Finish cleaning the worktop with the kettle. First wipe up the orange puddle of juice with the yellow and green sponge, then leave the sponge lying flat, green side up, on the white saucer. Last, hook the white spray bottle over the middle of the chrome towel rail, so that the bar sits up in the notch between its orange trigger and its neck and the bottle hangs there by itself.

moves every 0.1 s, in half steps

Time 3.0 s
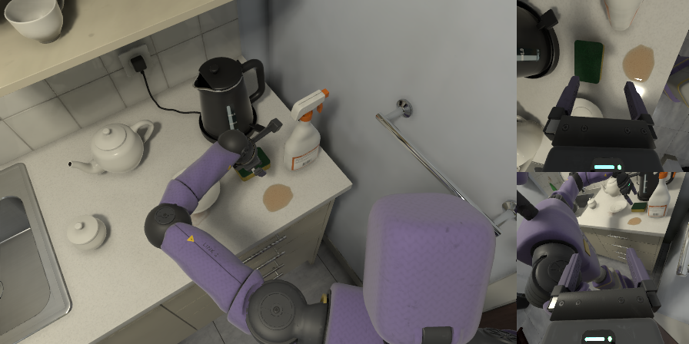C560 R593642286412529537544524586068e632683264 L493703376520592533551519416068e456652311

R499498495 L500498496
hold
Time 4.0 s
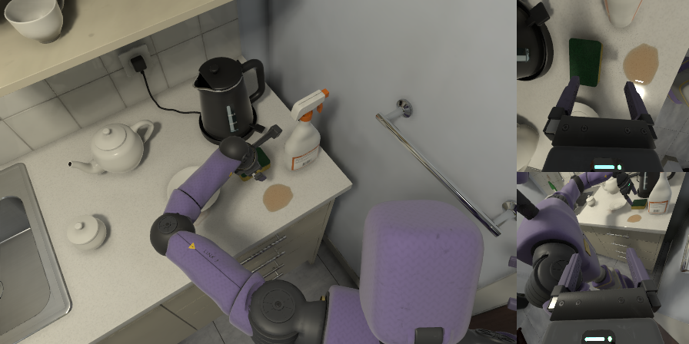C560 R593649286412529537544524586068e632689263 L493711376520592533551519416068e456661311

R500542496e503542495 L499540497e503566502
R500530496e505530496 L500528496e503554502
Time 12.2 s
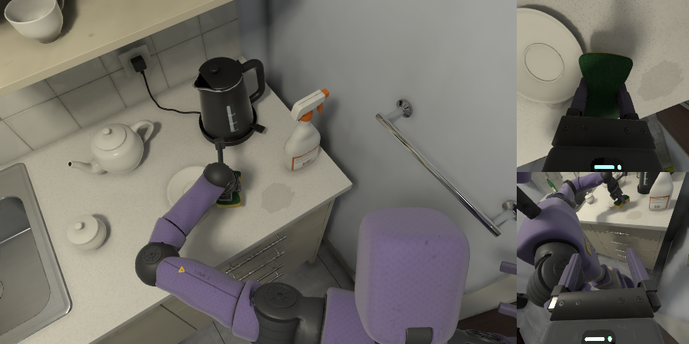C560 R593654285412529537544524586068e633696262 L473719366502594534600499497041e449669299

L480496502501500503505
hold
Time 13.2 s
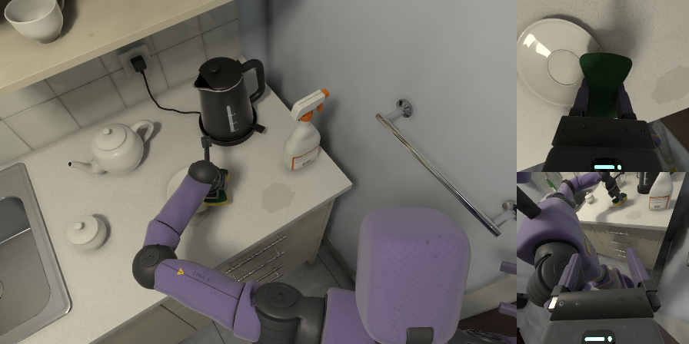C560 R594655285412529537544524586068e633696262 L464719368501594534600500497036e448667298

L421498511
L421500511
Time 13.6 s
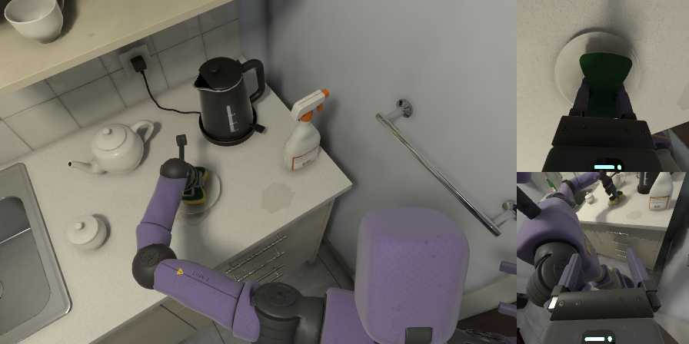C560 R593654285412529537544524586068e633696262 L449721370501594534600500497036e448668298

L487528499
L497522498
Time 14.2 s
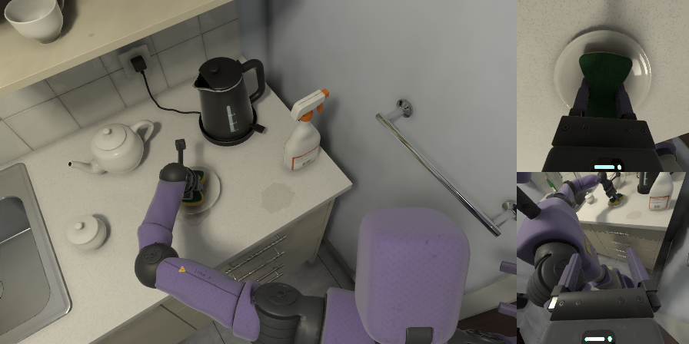C560 R593655285412529537544524586068e633696262 L448725370501594534600500497036e448669299

hold
hold
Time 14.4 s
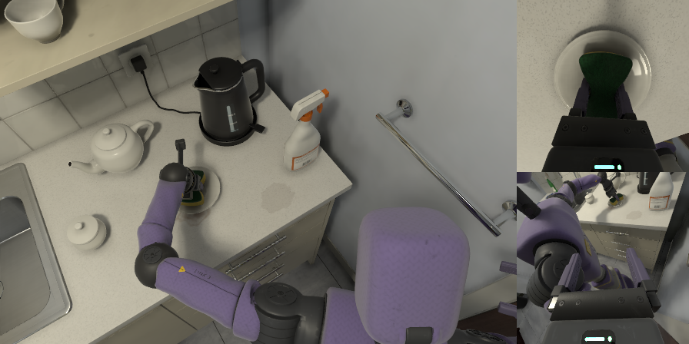C560 R593655285412529537544524586068e633696262 L448726370501594534600500497036e448669299

L503500499
hold
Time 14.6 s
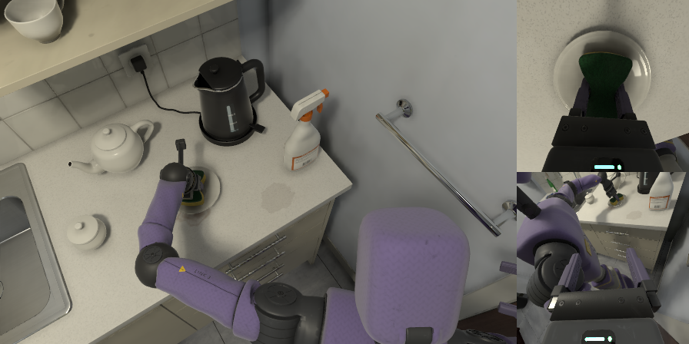C560 R593655285412529537544524586068e633696262 L448726370501594534600500497036e448669299

hold
hold
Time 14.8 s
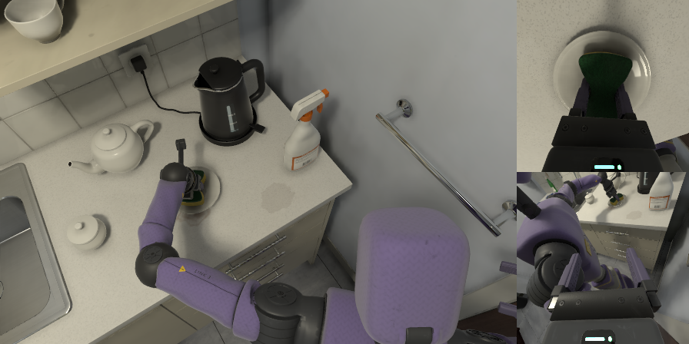C560 R593655285412529537544524586068e633696262 L448726370501594534600500497036e448669299

L501498498500500500532
hold
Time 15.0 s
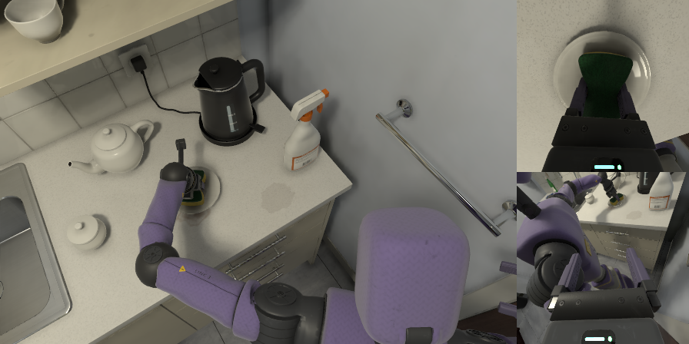C560 R593655285412529537544524586068e633696262 L448726370501594534600500497051e449669299

hold
hold
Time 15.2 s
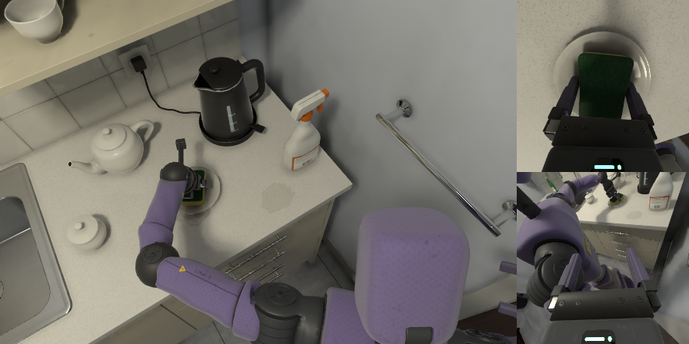C560 R593655285412529537544524586068e633696262 L448726371501594534600500497068e449669299

hold
hold
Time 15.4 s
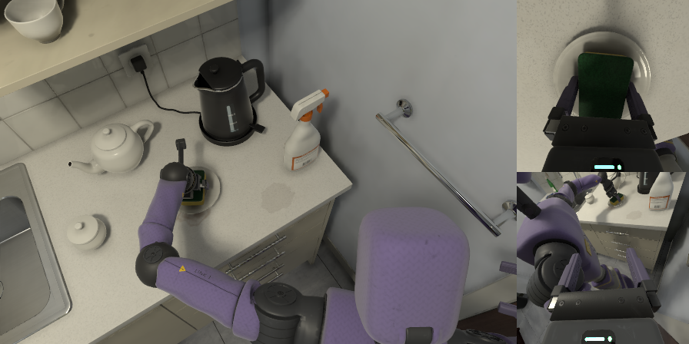C560 R593655285412529537544524586068e633696262 L448726371501594534600500497068e449669299

hold
hold
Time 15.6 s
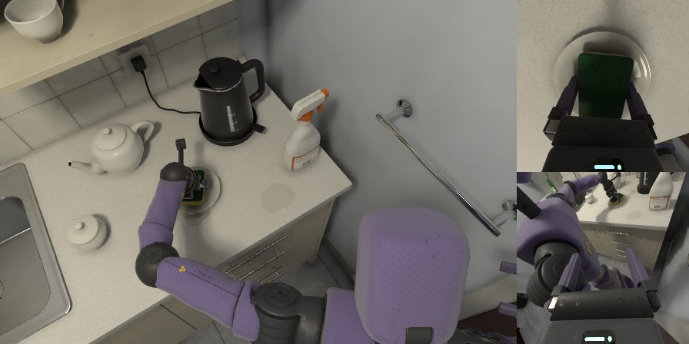C560 R593655285412529537544524586068e633696262 L448726371501594534600500497068e449669299

L502484497
L504464498
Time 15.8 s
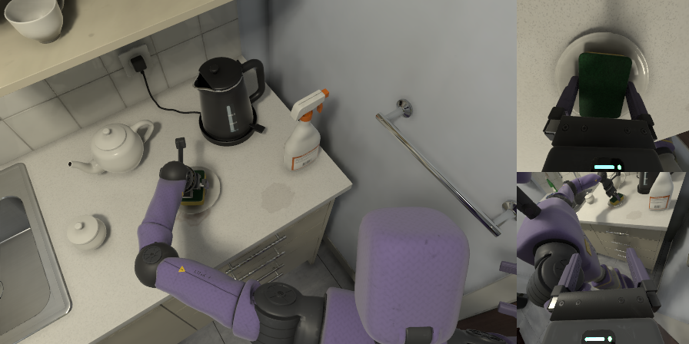C560 R593655285412529537544524586068e633696262 L448723370501594534600500497068e448669299

L514444499504504498500
L530428504507510497500
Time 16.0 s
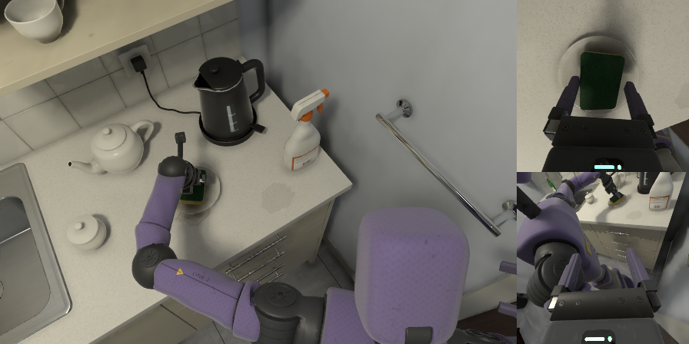C560 R593654285412529537544524586068e633696262 L450717371502593536600499495068e448667298

L551424507510518494500
L568428510512526491500
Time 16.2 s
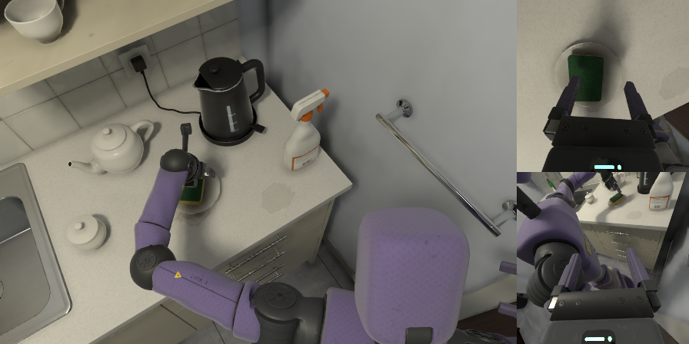C560 R593655285412529537544524586068e633696262 L457708372508592539599497487068e448666297

L576430513515528490500
L579430512518528490500
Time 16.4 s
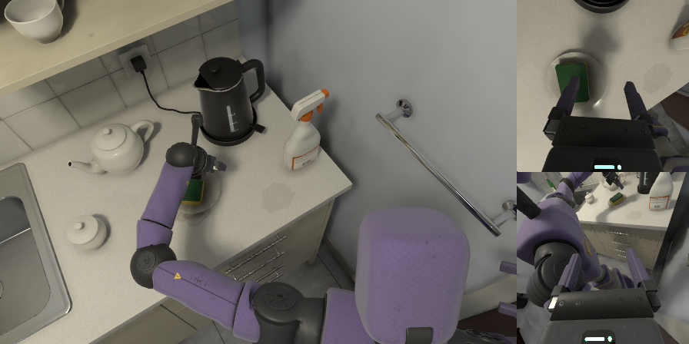C560 R593655285412529537544524586068e633696262 L465700374515589544597495476068e448665298

L579430512516528489500
L579430512515530490500
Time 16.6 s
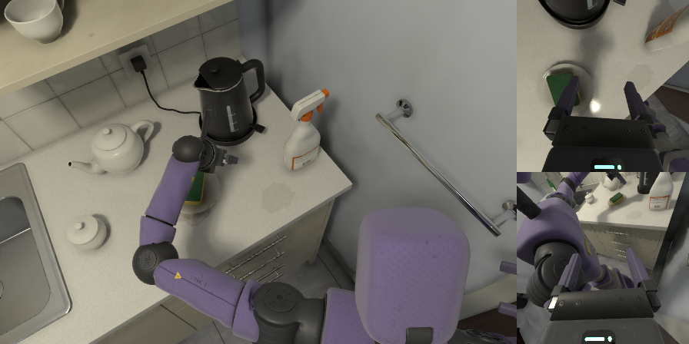C560 R593655285412529537544524586068e633696262 L474693375523585546594493465068e448665299

L580430515518530490500e514502532
L580434515518528490500e520500537
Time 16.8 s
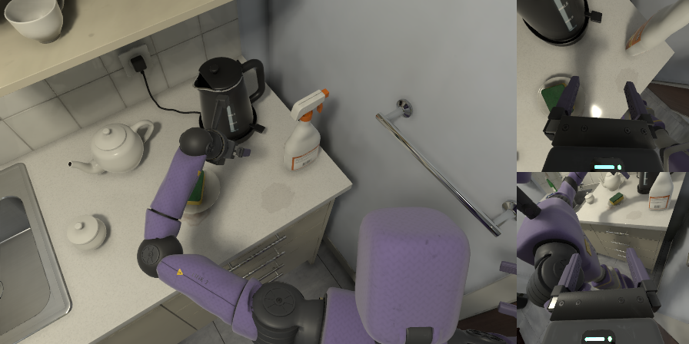C560 R593655285412529537544524586068e633696262 L483685377532581549589493455068e450666303

L580438518516528489500e526504543
L578442521516530489500e531502549
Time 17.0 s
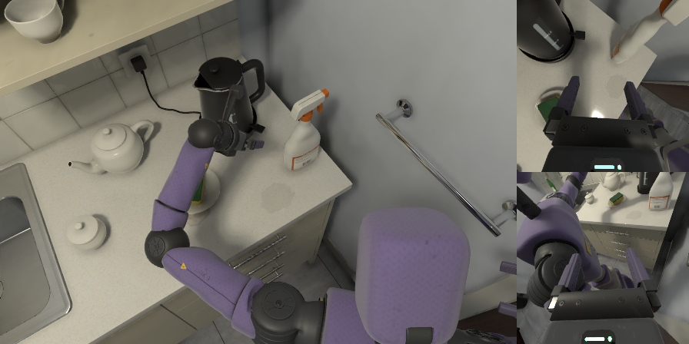C560 R593655285412529537544524586068e633696262 L491679379540577549583492445068e453666307

L576448524518530490500
L578452525518530490500
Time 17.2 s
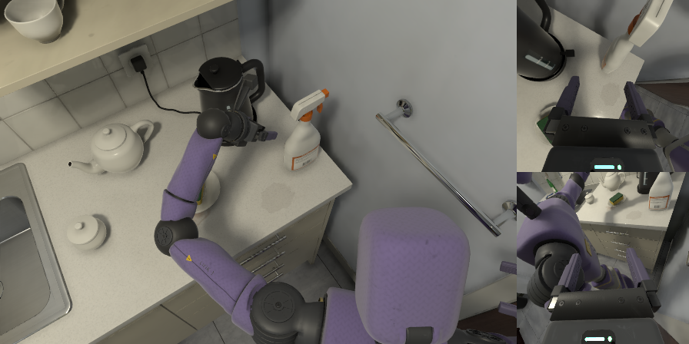C560 R593655285412529537544524586068e633696262 L500673382549572549576493435068e456666312

L577454527518528490500
L574458528518528490500
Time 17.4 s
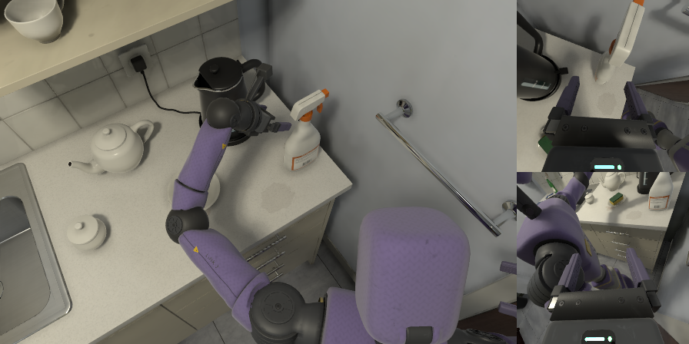C560 R593655285412529537544524586068e633696262 L509668386557567548568495427068e461666318

L574460528517528491500
L571462526515526490500
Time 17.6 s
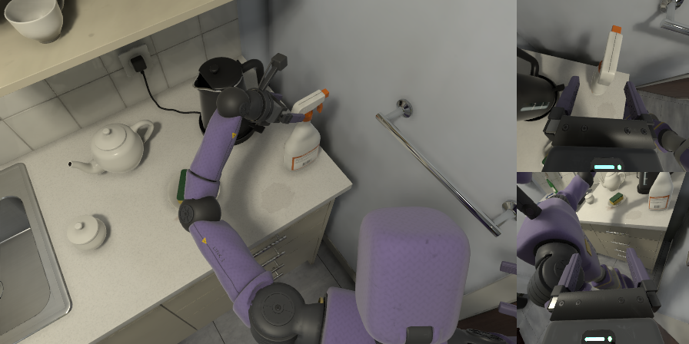C560 R594655285412529537544524586068e633696261 L517664389564562545559497419068e467665323

L554470518512520491500
L535480512510514494500
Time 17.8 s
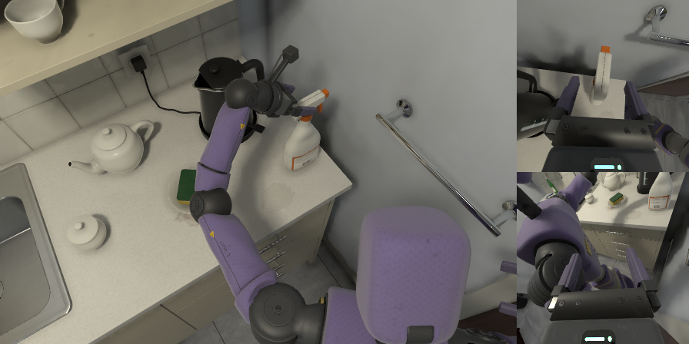C560 R594655285412529537544524586068e633696261 L522661391569559542553499415068e472664326

L516490505
hold
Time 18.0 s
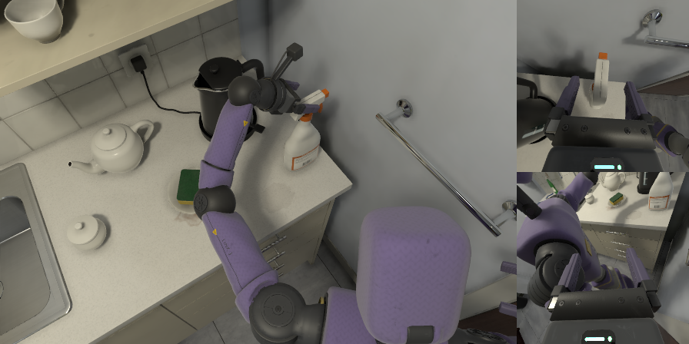C560 R594655285412529537544524586068e633696261 L524660392570558542552500414068e474663327

hold
hold
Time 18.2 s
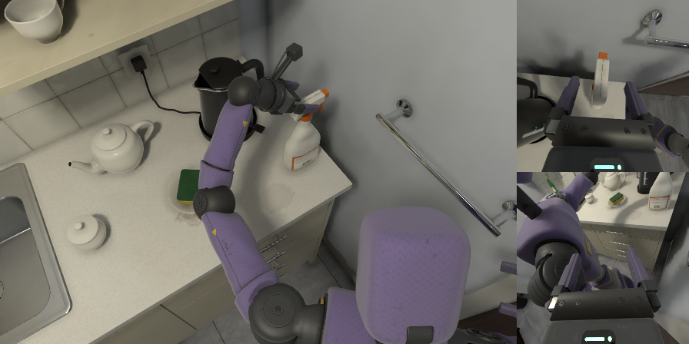C560 R594655285412529537544524586068e633696261 L524660392570558542552500414068e474663327

hold
hold
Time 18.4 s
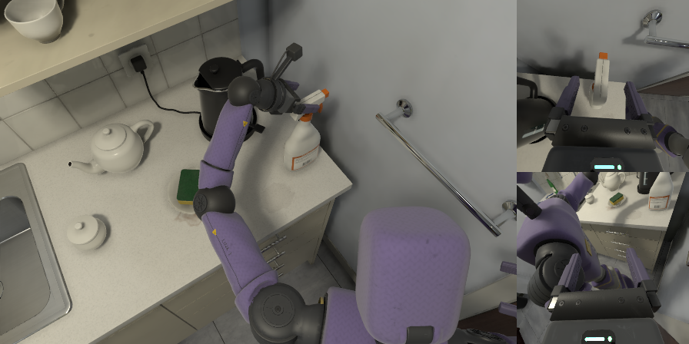C560 R594655285412529537544524586068e633696261 L524660392570558542552500414068e474663327

hold
L498498496
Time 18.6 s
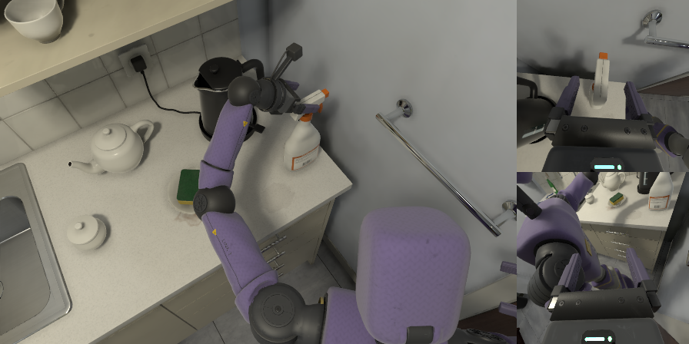C560 R594655285412529537544524586068e633696261 L524660392570558542552500415068e474663327

L496498495
hold
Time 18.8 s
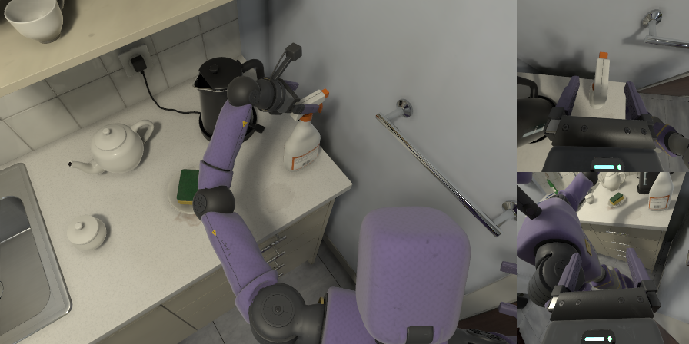C560 R594655285412529537544524586068e633696261 L523660392570558542552500415068e474663327

hold
hold
